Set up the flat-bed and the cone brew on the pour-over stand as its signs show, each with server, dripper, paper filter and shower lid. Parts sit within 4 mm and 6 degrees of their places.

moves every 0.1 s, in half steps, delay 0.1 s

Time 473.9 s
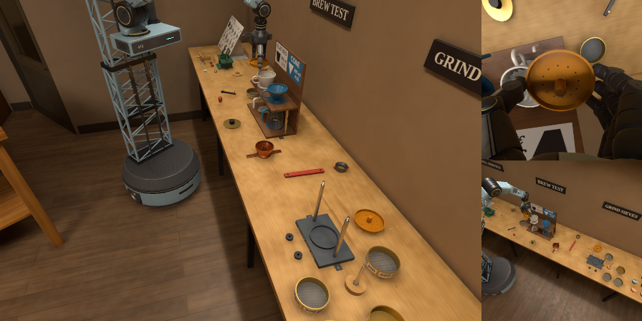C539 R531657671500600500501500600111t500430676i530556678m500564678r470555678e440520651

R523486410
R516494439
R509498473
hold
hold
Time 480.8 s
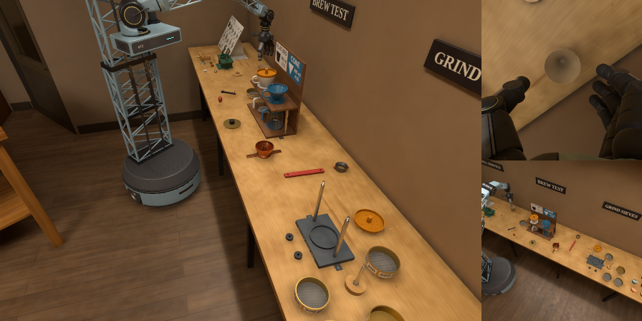C539 R547694799500600500551500586108t500433676i530564678m500564678r470564678e464573738

R500516500
R498534500
R498558502
R499572504
R498572502
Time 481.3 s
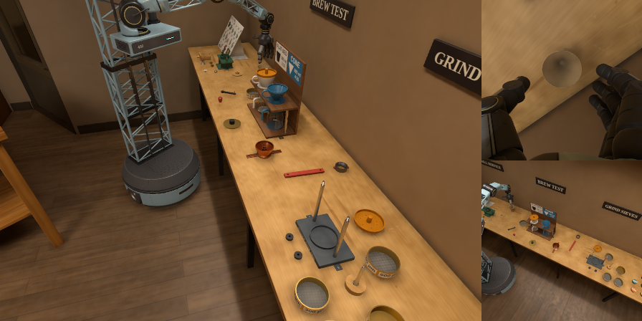C539 R547703800500600500551500586108t500433676i530564678m500564678r470564678e465582740

R500558500t500502500i500498500m500499500r500498500
R500540498t500506500i500495500m500495500r500495500
R498526498t500509500i500491500m500492500r500492500
R500510500t500511500i500490500m500489500r500490500
Ri500489500m500489500r500489500
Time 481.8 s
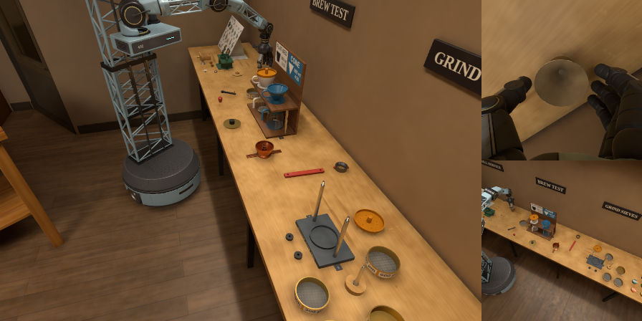C539 R547716800500600500551500586096t500439676i530558678m500558678r470558678e465590741

Rt500506500i500495500m500490500r500495500
R498500500t500505500i500495500m500495500r500495500
Rt500495500i500499500m500500499r500499500
Rt500498500i500496500m500498500r500496500
Rt500499500i500496500m500497500r500496500
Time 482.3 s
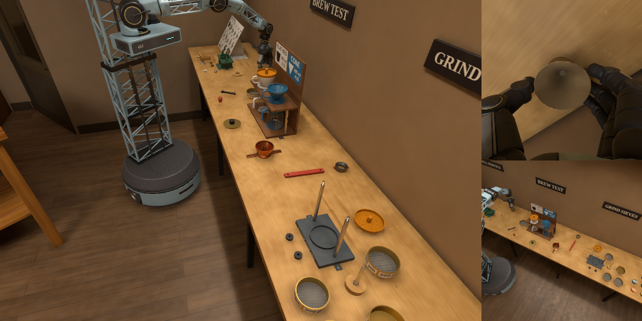C539 R547716800500600500551500586082t500444676i530550678m500549678r470550678e465590741

R500498498
hold
R500496498t500502500m500498500
R500484498
R500468500i500499500r500499500
